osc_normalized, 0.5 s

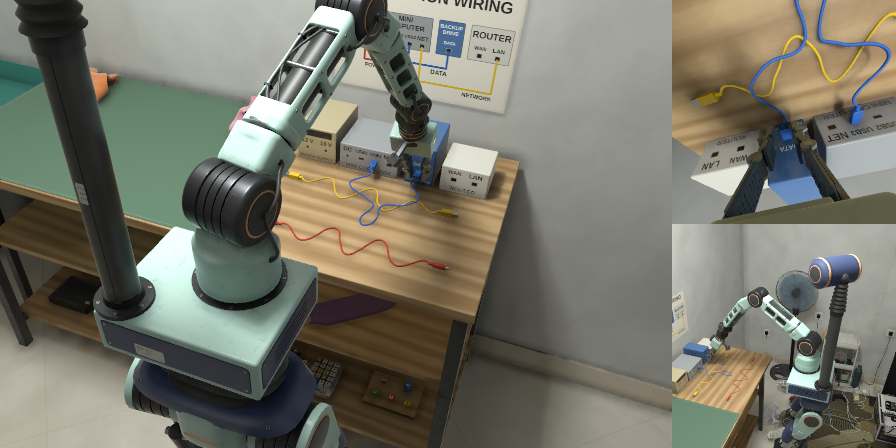R 693 -124 58, 45 -2 -89, 0 100 -2, 25. Base. Camera -594 -387 917, 74 27 -62, 36 -93 2

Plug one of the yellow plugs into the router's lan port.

[-0.103, 0.006, 0.186, -0.001, -0.003, -0.139, 0.64, 0.000, 0.000, 0.000]
